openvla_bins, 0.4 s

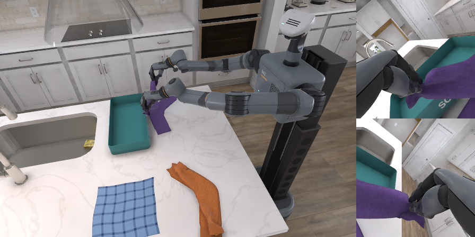R -154 -255 1434, -33 69 64, -94 -30 -17, 0, tips 16 39 124, 24 53 125, 6 52 125, -13 48 121. L -169 -65 1222, -32 70 64, 94 29 16, 0, tips 16 -39 125, 24 -53 126, 6 -52 126, -13 -47 121. Base. Camera 899, -5 -75 -66

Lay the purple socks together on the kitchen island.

116 144 141 130 122 150 0 128 128 128 128 128 128 128 128 128 128 128 128 103 146 139 128 121 150 0 128 128 128 128 128 128 128 128 128 128 128 128 128 128 128
